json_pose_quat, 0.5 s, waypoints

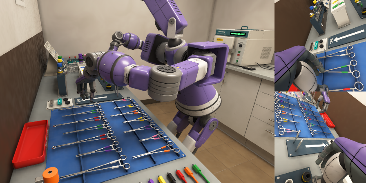R 298 -436 168, 0 1 -100, 71 70 0, 27, tips 15 26 124, 24 67 125, 6 68 125, -10 40 66. L 534 -7 127, 0 0 -100, -45 90 0, 29, tips 15 -25 124, 24 -69 125, 6 -69 125, -10 -40 66. Base. Camera 620 762 462, -37 -85 -37, -92 39 3
{"right": {"position": [0.298, -0.436, 0.168], "rotation": [0.001, -0.387, -0.922, -0.003], "gripper": 0.027, "thumb": [0.015, 0.026, 0.124], "index": [0.024, 0.067, 0.125], "middle": [0.006, 0.068, 0.125], "ring": [-0.010, 0.040, 0.066]}, "left": {"position": [0.534, -0.007, 0.127], "rotation": [0.001, 0.229, -0.973, -0.002], "gripper": 0.029, "thumb": [0.015, -0.025, 0.124], "index": [0.024, -0.069, 0.125], "middle": [0.006, -0.069, 0.125], "ring": [-0.010, -0.040, 0.066]}, "base": [0.000, 0.000, 0.000]}

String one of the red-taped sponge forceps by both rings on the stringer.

{"right": {"position": [0.298, -0.436, 0.167], "rotation": [0.001, -0.387, -0.922, -0.002], "gripper": 0.028, "thumb": [0.015, 0.025, 0.124], "index": [0.024, 0.068, 0.125]}, "left": {"position": [0.565, 0.005, 0.037], "rotation": [0.001, -0.002, -1.000, -0.001], "gripper": 0.031, "thumb": [0.015, -0.023, 0.124], "index": [0.024, -0.070, 0.125]}}
